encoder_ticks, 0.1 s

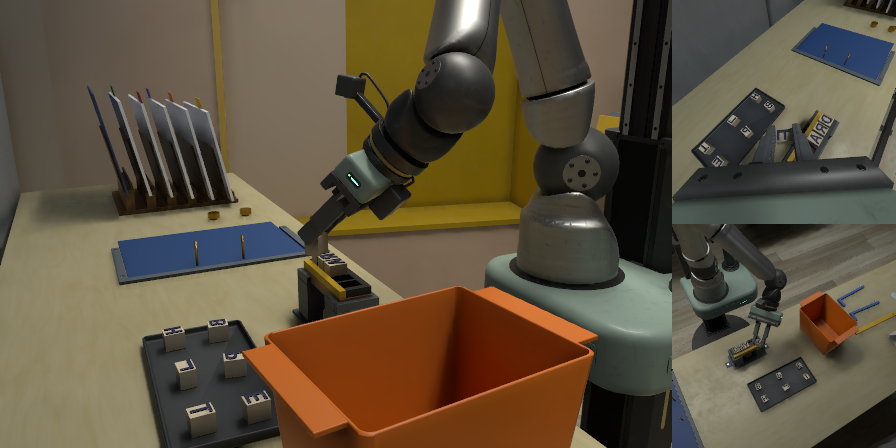R joints -146 -17 -112 131 107 -66 130, 458 38 153, 45 -55 -71, -77 -63 0, 23. Torso joints 382. Camera 703 679 360, -37 -88 -28, -92 39 -2
390,1850,772,3535,3265,1302,3530,23,382

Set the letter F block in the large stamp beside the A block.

358,1814,761,3509,3304,1217,3592,13,382
